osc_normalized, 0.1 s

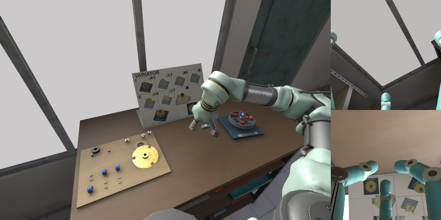R 426 -392 137, 34 -14 -93, 73 66 17, 29, tips 0 -22 147, 20 11 147, -20 11 147. L 398 390 413, 98 -20 -7, -21 -98 -5, 142, tips 0 82 147, 71 -41 147, -71 -41 147. Base. Head -30 36. Camera 99 -44 546, 70 -40 -59, -50 -87 0

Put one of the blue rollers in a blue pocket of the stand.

[0.019, 0.125, -0.010, -0.043, 0.007, 0.171, 0.59, 0.000, 0.000, 0.000, 0.000, 0.000, 0.000, 0.000, 0.000, 0.000, 0.000, 0.000, 0.000, 0.000, 0.000, 0.000, -1.00, 0.000, 0.000, 0.000, 0.000, 0.000, 0.000, 0.000, 0.000, 0.000, 0.000, 0.000, 0.000, 0.000, 0.000]
